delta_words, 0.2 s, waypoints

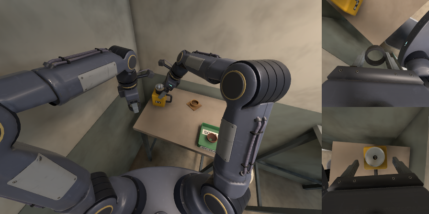R 10 474 500, -46 88 12, 21 -2 98, 102. L -119 420 344, 0 100 1, 32 1 -95, 57. Base. Camera 1408, 0 78 62, 100 0 0

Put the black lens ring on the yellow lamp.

R right 3 down 8 tipaway 1 cw 2 tipleft 8 L right 24 away 36 cw 2 close 11 B500500500
